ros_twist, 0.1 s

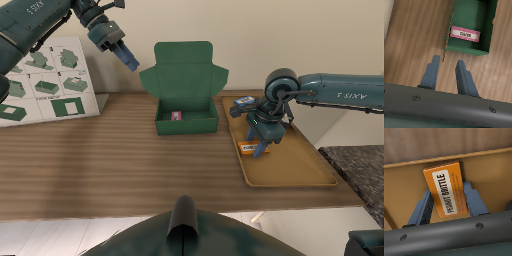R 384 -215 917, -1 -1 -100, 100 6 -1, 49. L 597 170 1107, 1 -51 -86, -100 -1 0, 28. Base. Camera 112 -4 1261, 73 -3 -68, -5 -100 0

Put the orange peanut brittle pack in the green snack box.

right_twist: {linear: {x: 0.000, y: 0.000, z: 0.110}, angular: {x: 0.00, y: 0.00, z: 0.00}}
right_gripper: {position: 0.046}
left_twist: {linear: {x: 0.000, y: 0.000, z: 0.000}, angular: {x: 0.00, y: 0.00, z: 0.00}}
left_gripper: {position: 0.028}
cmd_vel: {linear: {x: 0.000, y: 0.000}, angular: {z: 0.00}}
